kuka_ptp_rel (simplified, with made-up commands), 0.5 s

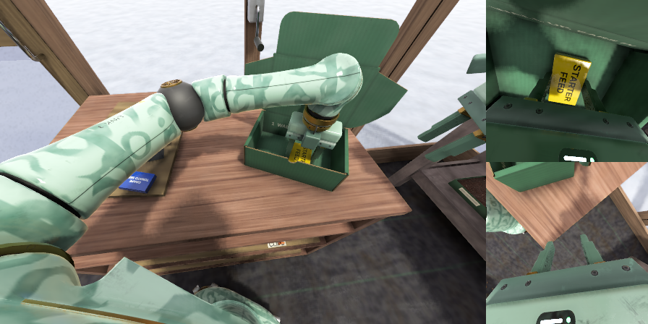R joints 126 49 -97 85 145 -106 -21, 609 -260 117, 0 25 -97, 100 2 0, 50. L joints 101 6 -77 80 122 -125 117, 569 -16 19, 1 1 -100, 1 -100 -1, 57. Torso joints 132. Base. Camera 239 27 372, 56 22 -80, 37 -93 0

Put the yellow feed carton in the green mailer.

R: PTP_REL {A1 0.01, A2 -0.04, A3 0.00, A4 -0.06, A5 0.02, A6 -0.03, A7 0.00}
L: PTP_REL {A1 -0.38, A2 -0.03, A3 0.01, A4 -0.08, A5 -0.55, A6 0.31, A7 -0.32}
L: GRIP(68.9)
